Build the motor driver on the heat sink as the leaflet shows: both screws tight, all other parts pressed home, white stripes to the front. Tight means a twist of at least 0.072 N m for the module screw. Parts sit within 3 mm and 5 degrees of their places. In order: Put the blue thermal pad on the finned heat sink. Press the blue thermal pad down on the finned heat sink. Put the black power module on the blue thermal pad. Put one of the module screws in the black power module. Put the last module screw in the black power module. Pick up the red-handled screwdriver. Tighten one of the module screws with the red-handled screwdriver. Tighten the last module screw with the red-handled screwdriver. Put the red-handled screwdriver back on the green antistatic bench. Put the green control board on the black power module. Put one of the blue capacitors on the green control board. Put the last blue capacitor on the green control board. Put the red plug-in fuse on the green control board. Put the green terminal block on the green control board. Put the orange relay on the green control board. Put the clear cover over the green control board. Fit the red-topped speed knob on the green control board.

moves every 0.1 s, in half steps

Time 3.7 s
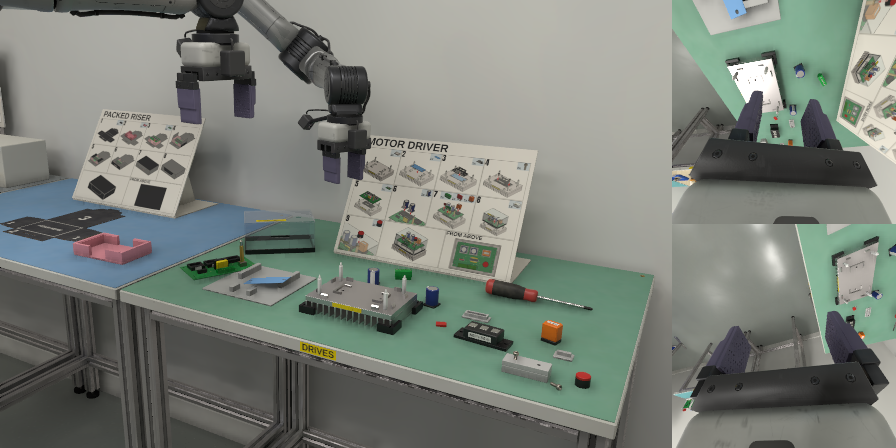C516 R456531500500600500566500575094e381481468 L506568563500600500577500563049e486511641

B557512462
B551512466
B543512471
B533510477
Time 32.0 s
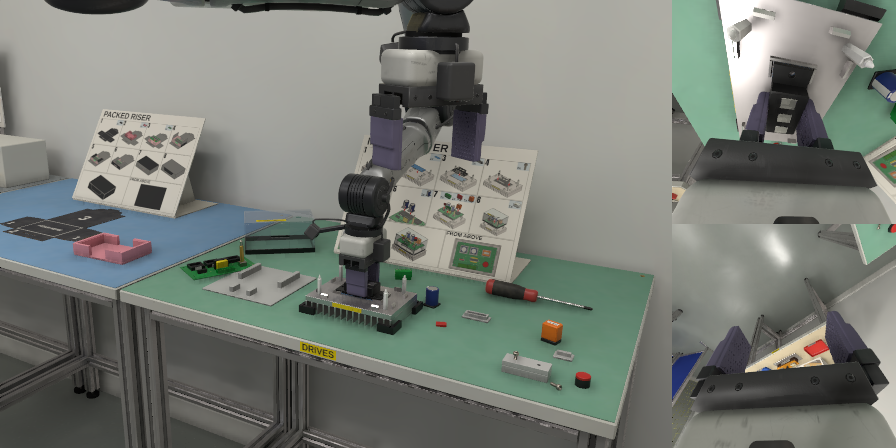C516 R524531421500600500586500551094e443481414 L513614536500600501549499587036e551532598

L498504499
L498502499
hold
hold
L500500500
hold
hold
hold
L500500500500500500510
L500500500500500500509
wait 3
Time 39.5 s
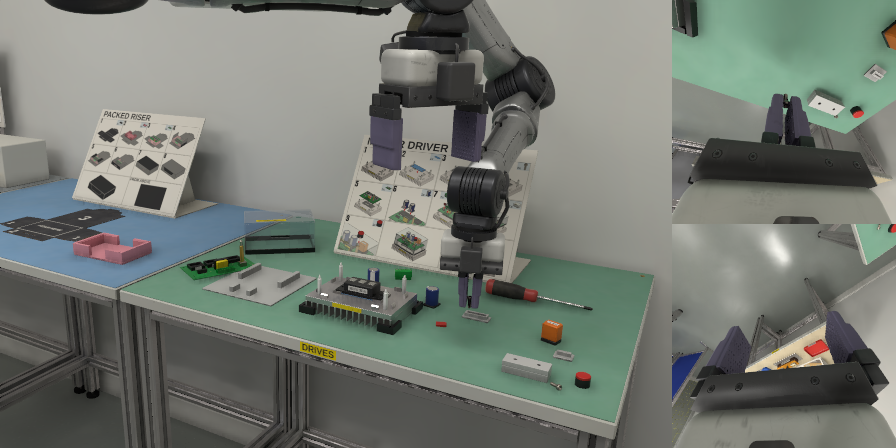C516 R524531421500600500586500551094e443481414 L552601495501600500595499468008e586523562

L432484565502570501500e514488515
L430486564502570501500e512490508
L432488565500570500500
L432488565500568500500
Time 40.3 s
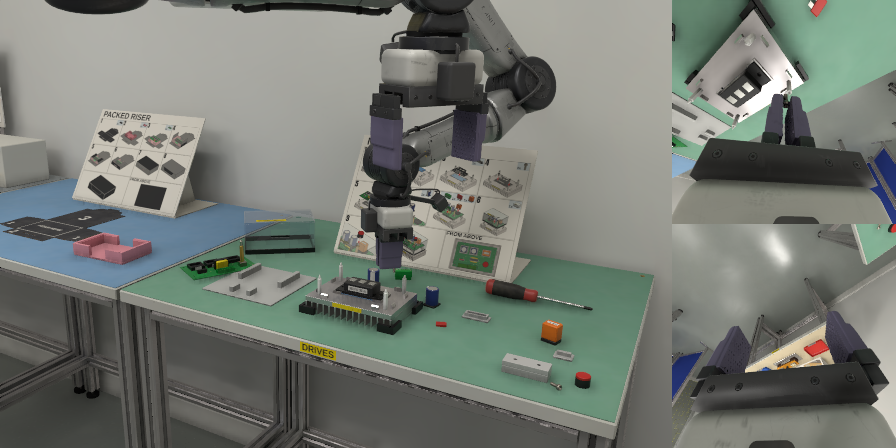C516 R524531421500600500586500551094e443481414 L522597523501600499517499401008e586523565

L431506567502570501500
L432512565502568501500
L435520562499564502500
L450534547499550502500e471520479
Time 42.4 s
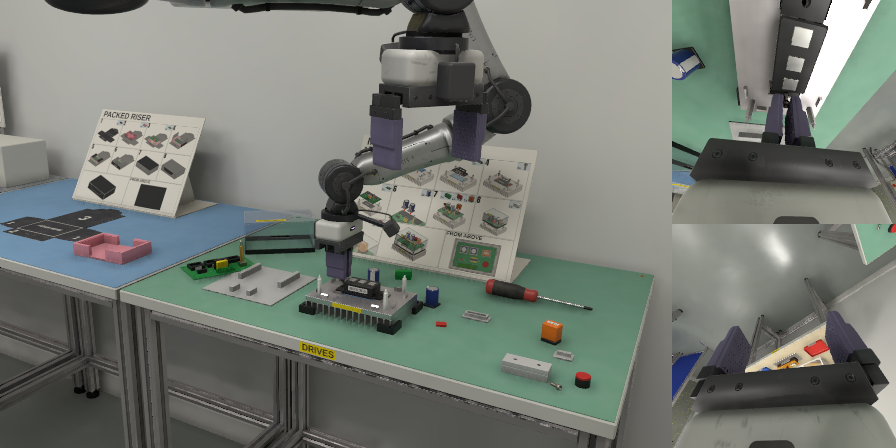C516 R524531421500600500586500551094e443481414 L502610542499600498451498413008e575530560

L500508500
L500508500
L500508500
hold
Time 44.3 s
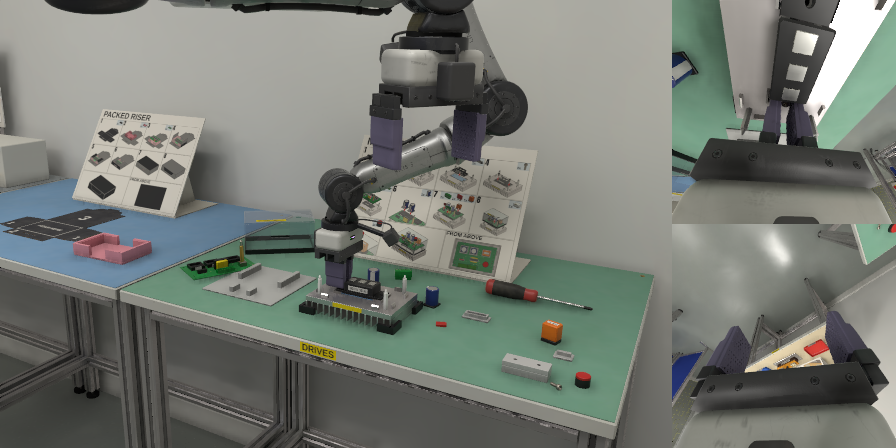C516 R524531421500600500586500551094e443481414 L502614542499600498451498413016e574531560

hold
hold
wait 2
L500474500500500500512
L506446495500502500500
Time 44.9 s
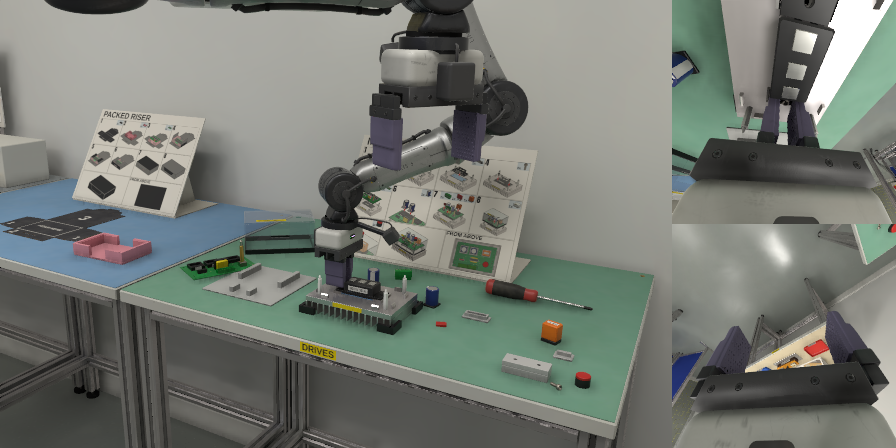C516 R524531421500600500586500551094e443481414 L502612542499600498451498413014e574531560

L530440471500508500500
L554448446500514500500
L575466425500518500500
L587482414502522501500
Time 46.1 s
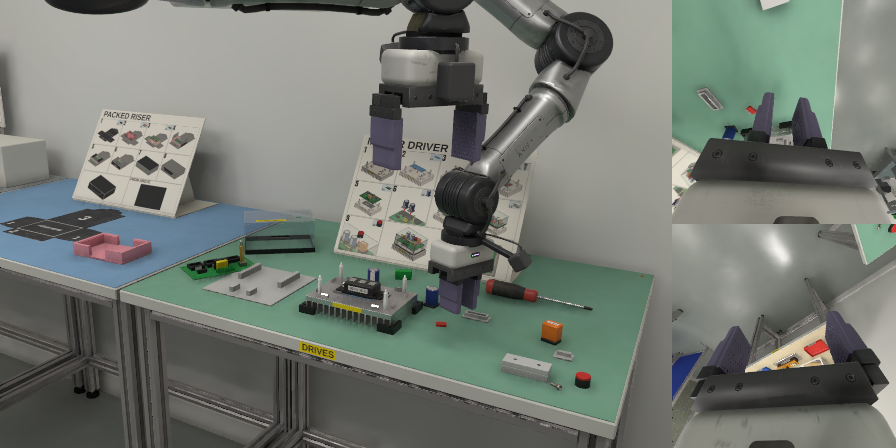C516 R524531421500600500586500551094e443481414 L552605492499600499418498443026e599504532

L590520411501524498500
L590520411500524500500
L588522412500524500500
L585524415501522498500
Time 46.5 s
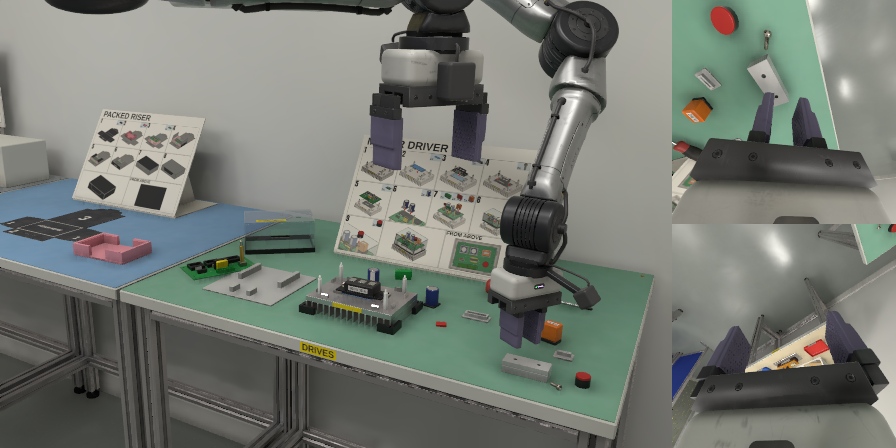C516 R524531421500600500586500551094e443481414 L572610473499600500409499458026e595501520

L570526429501518498500
L551528449500514500500
L529528475500510500500
L509522492
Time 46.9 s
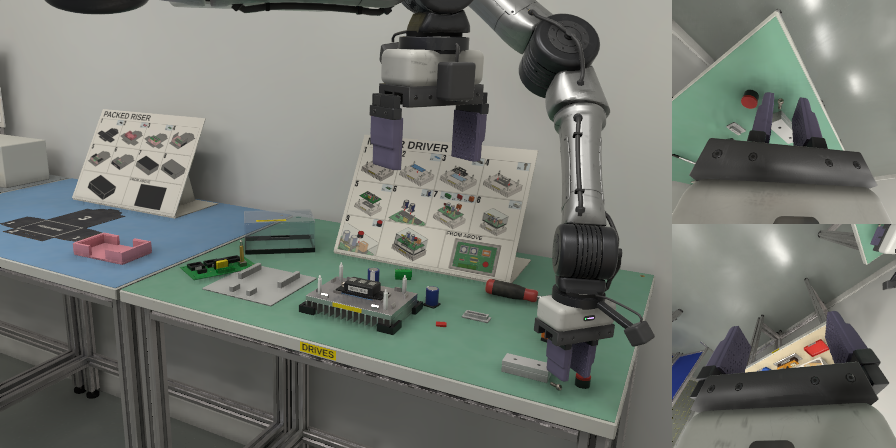C516 R524531421500600500586500551094e443481414 L584616461499600500405499468026e585507513

L499514502
hold
L500502500
hold
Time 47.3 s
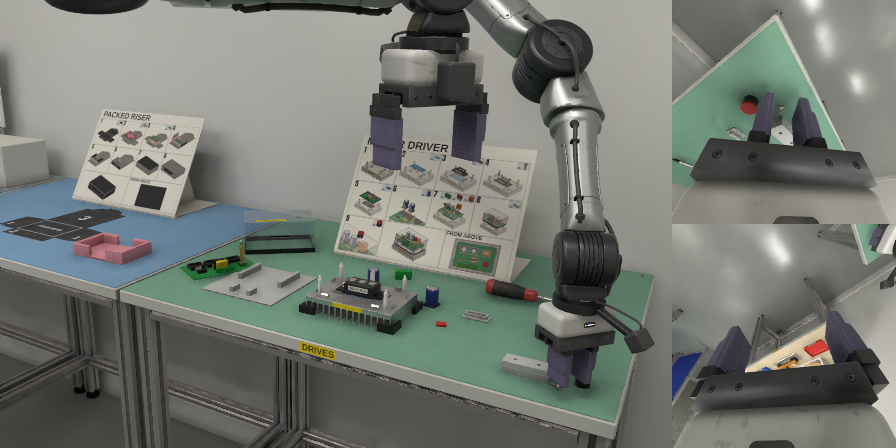C516 R524531421500600500586500551094e443481414 L584617460500600500405500469026e583509513

hold
hold
hold
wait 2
L503502505498488499500
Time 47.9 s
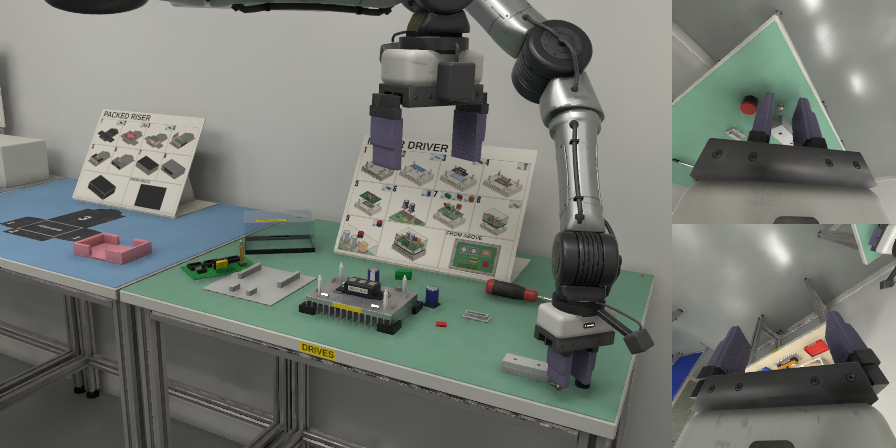C516 R524531421500600500586500551094e443481414 L584618461500600500405500468026e583509513

L503506509498476499500
L501522509500478500500
L499534504500486500500
L497530501500494500500
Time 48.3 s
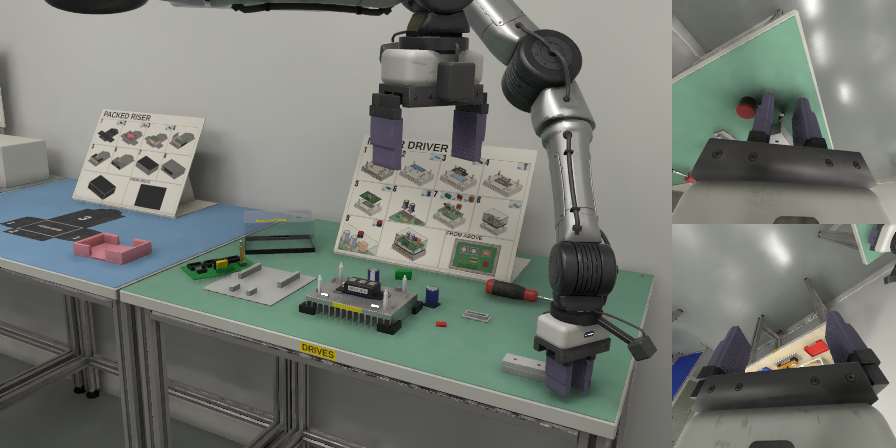C516 R524531421500600500586500551094e443481414 L584623462500600500411500455026e580512514

L501520503
hold
L498504499
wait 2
L500504500500500500474
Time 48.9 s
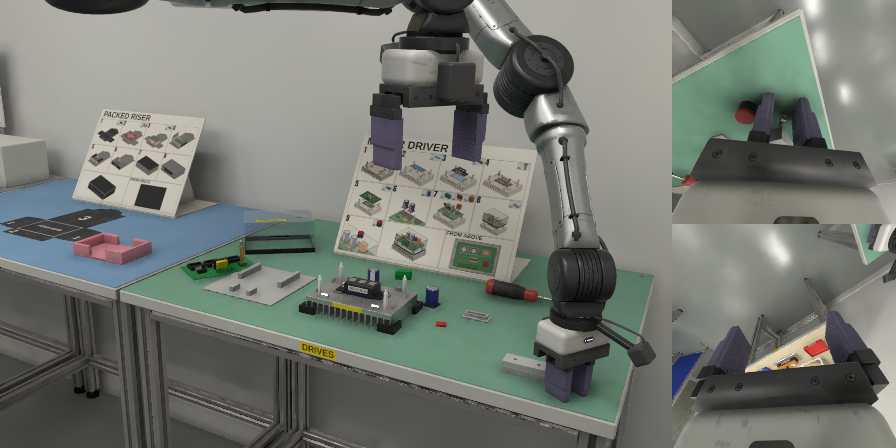C516 R524531421500600500586500551094e443481414 L585624462500600500411500455026e577514513

hold
hold
L500502500500500500503
hold
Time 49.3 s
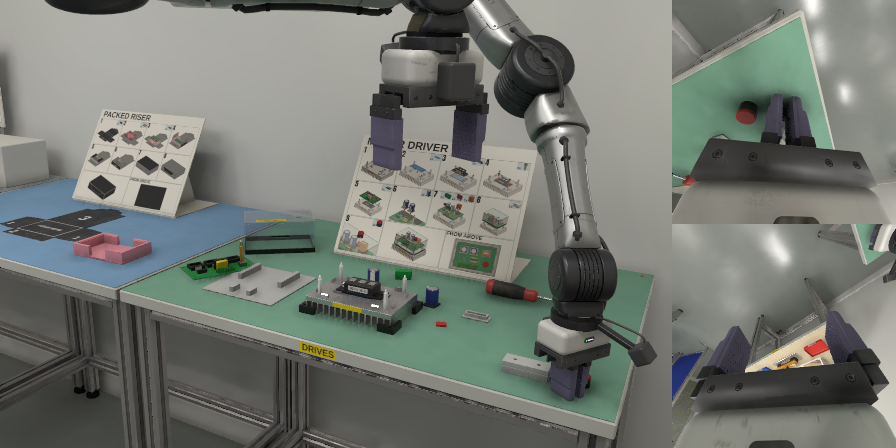C516 R524531421500600500586500551094e443481414 L585624462500600500411500455008e577514513

L498500499
L500500500
hold
hold
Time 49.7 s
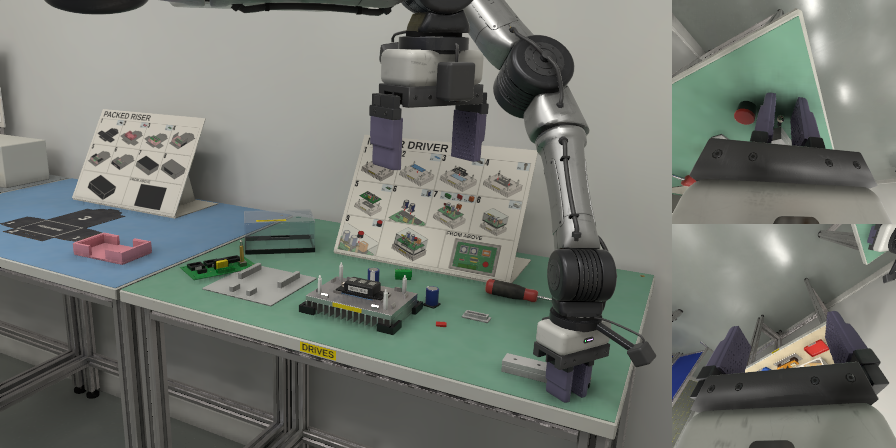C516 R524531421500600500586500551094e443481414 L585624462500600500411500455023e577514513

hold
hold
L500498500
hold
hold
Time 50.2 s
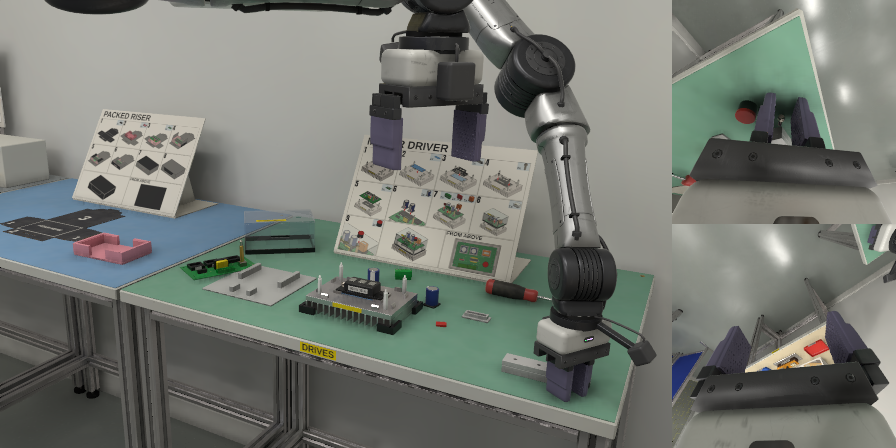C516 R524531421500600500586500551094e443481414 L585624462500600500411500455023e577514513

hold
L500500500500500500477
hold
hold
hold
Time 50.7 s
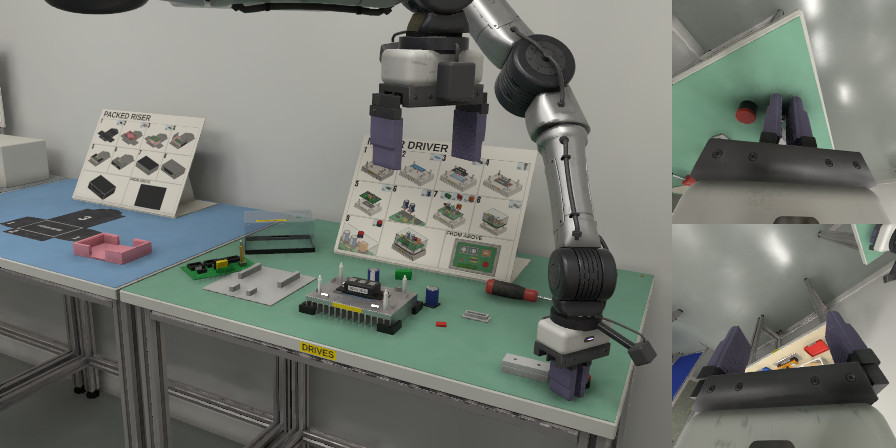C516 R524531421500600500586500551094e443481414 L585624462500600500411500455009e577514513

hold
hold
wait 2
L500472500
L500438500
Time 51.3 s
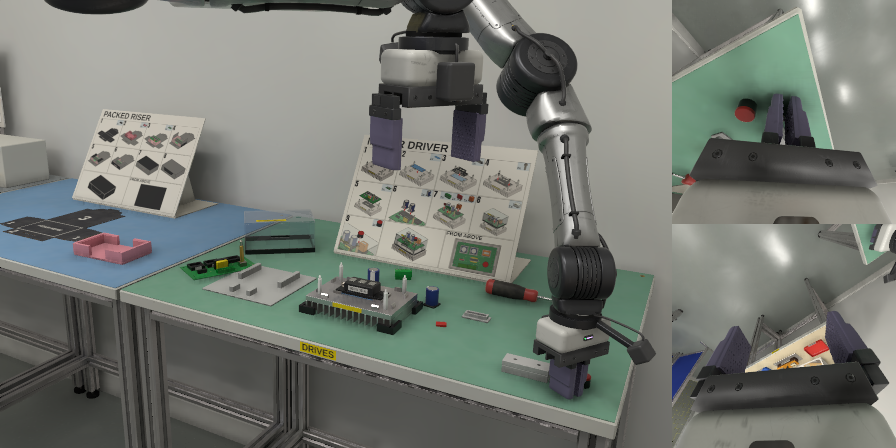C516 R524531421500600500586500551094e443481414 L584622462500600500411500455008e580512514

L506404500
L500384500
L500376500e578410520
L499382502e564416518
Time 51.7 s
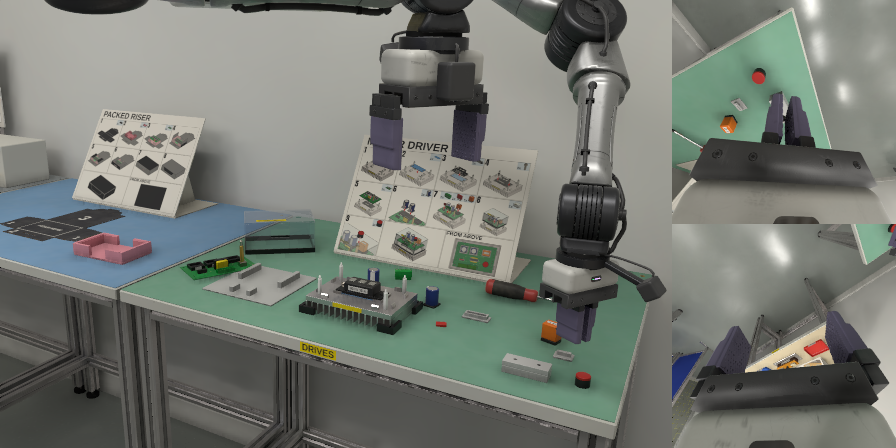C516 R524531421500600500586500551094e443481414 L585598462500600499411500455008e599494519

L500404500e545436516
L499430502e529456513
L500462500
hold
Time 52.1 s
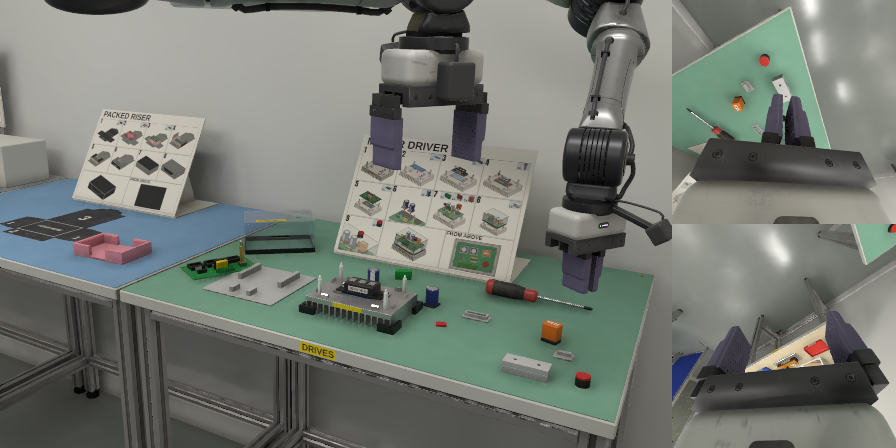C516 R524531421500600500586500551094e443481414 L585582462500600499411500455008e606484522

hold
L499500502
hold
L500500500
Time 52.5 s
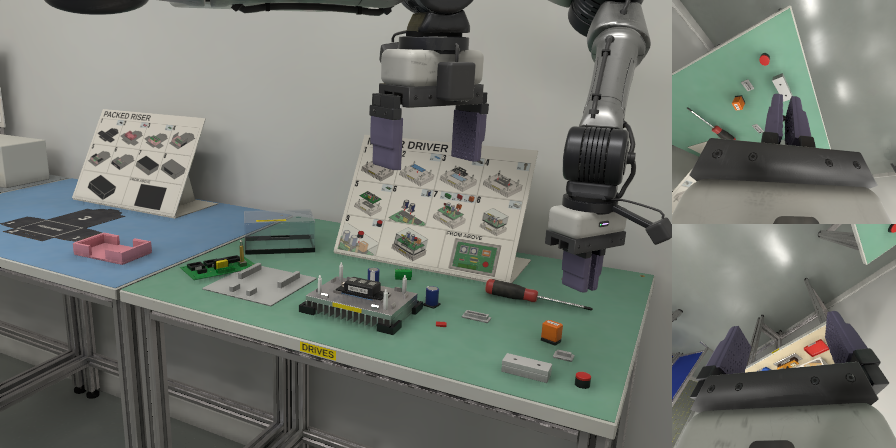C516 R524531421500600500586500551094e443481413 L585582462500600500411500455008e606484522

B501500497
B502501491
B504502483
B506503476
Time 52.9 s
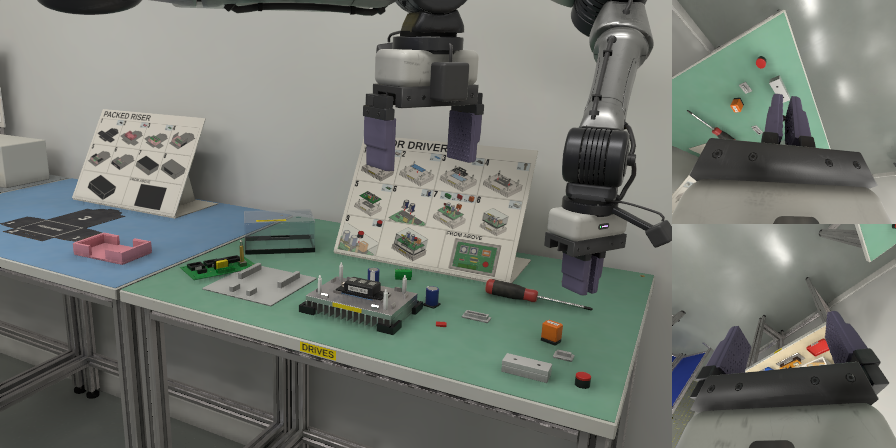C516 R522531419500600500588500548094e440481414 L584582459500600500410500457008e606484518

B507505470
B508506464
L500500500 B510506458
B511508452
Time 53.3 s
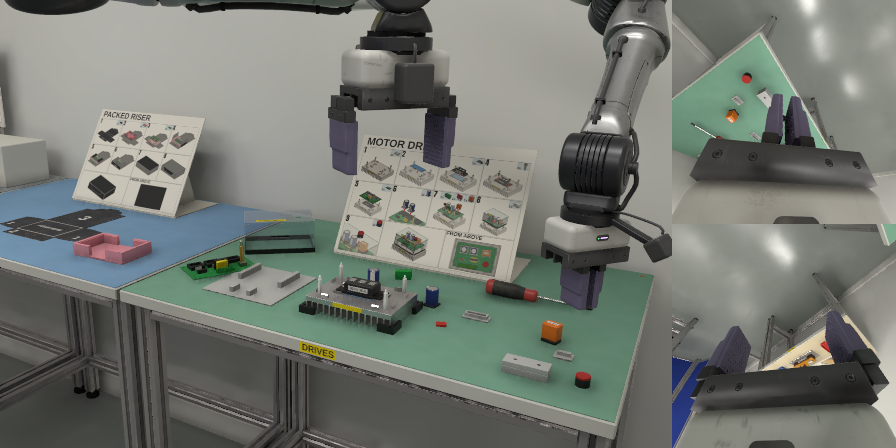C516 R513531412500600500592500539094e431481416 L578582445500600500406500467008e607484501

B512510447
B514512442
B515514437
B516515433
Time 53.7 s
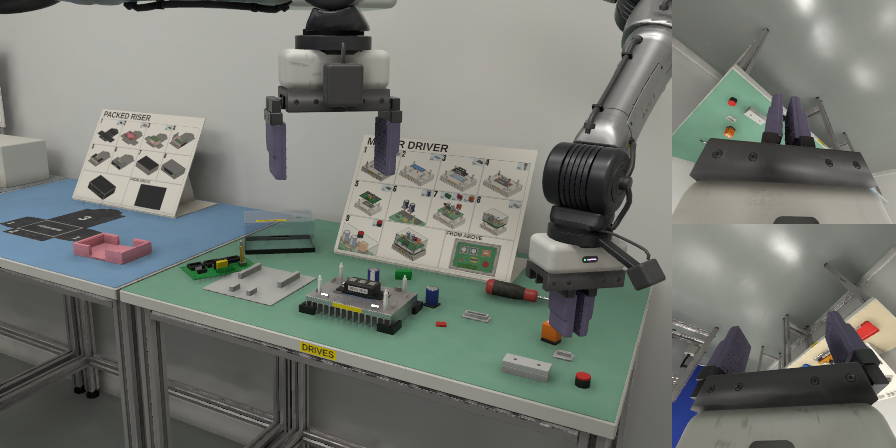C516 R497531404500600500598500522094e417481422 L567582425500600500401500484008e606484475

B516517429
B516520425
B516523423
B515524421
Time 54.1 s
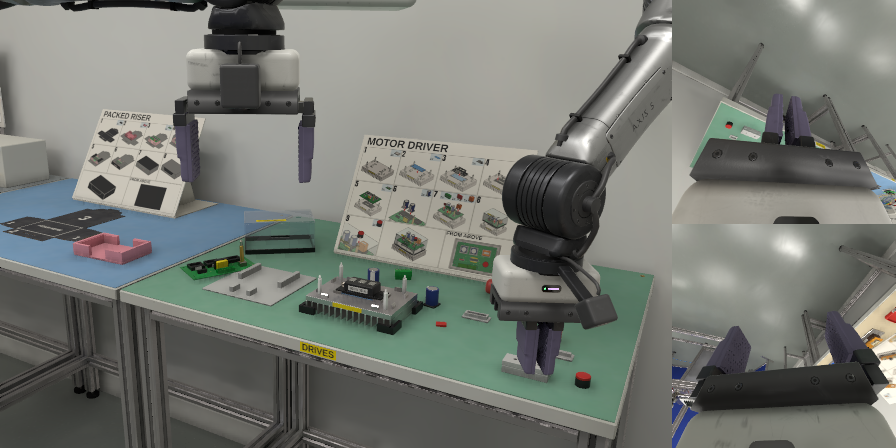C516 R477531399500600500600500499094e404481434 L550582403500600500400500507008e599484443

B514525418
B513527417
B511529417
B509529417
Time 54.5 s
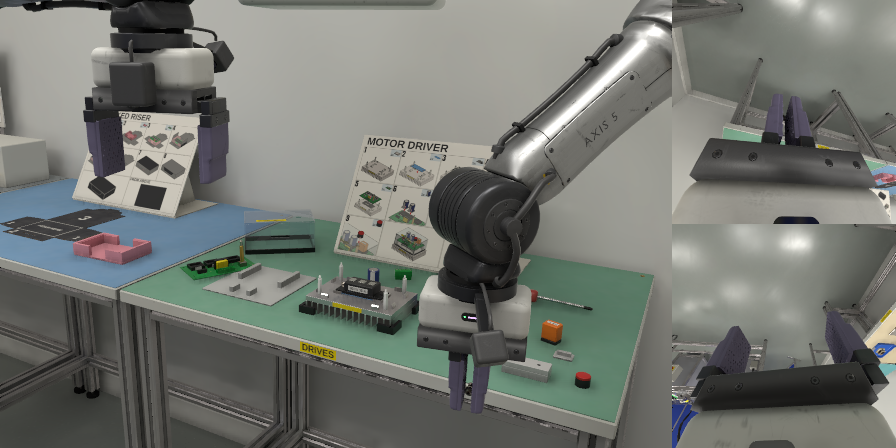C516 R457531400500600500597500474094e395481453 L529582386500600500405500532008e586484413

B508529417
B506529418
B503529419
B501528421
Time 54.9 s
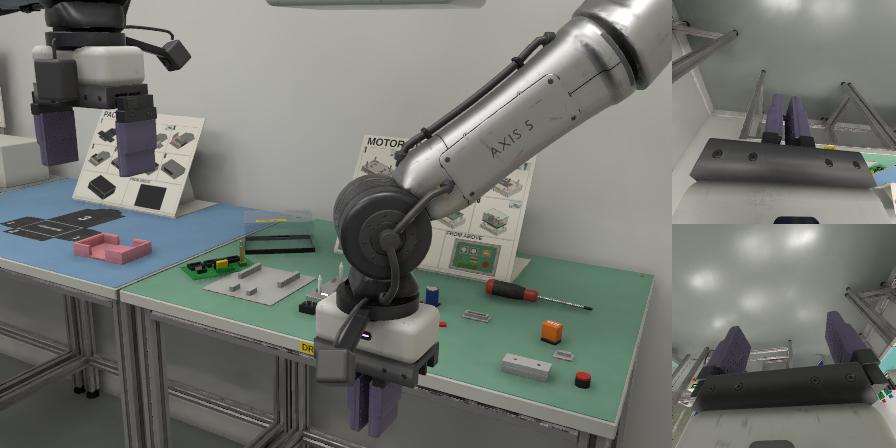C516 R440531409500600500587500451094e393481476 L506582378500600500416500555008e568484389

B500526424
B499524427
B497523431
B496521435
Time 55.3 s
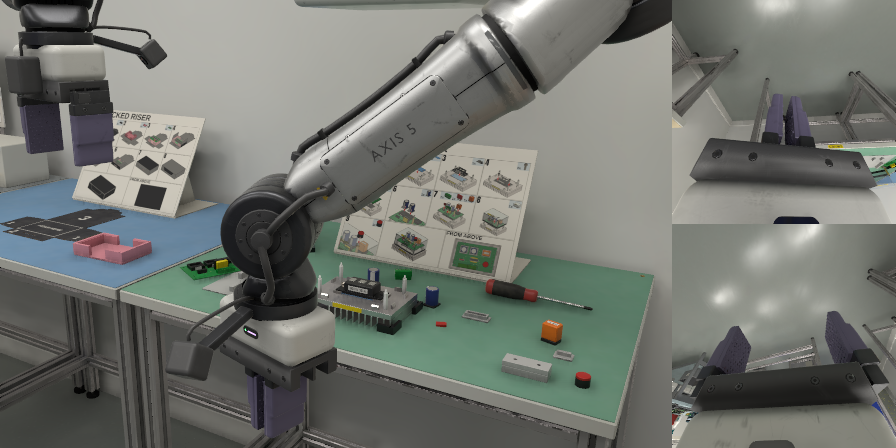C516 R428531424500600500574500432094e397481500 L485582378500600500431500572008e548484375

L502500501 B496519439
B495516444
B495514449
B496512456
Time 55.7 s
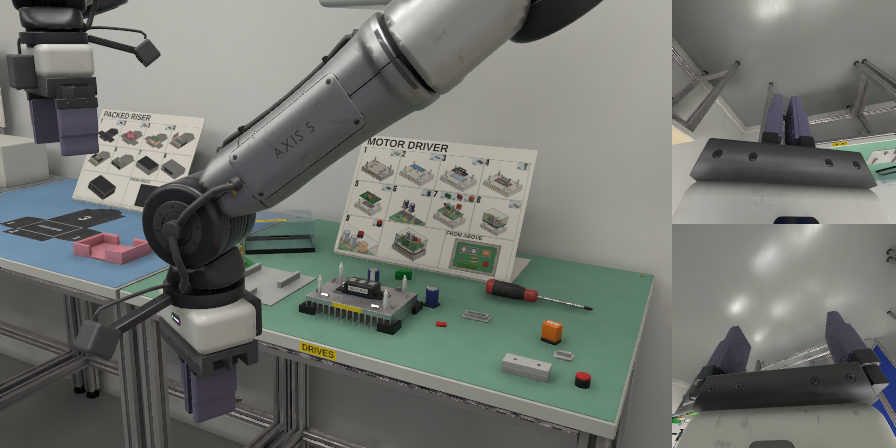C516 R422531439500600500561500421094e404481518 L470583384500600500444500583008e532484370

B496510462
B496508467
B497506473
B498505480
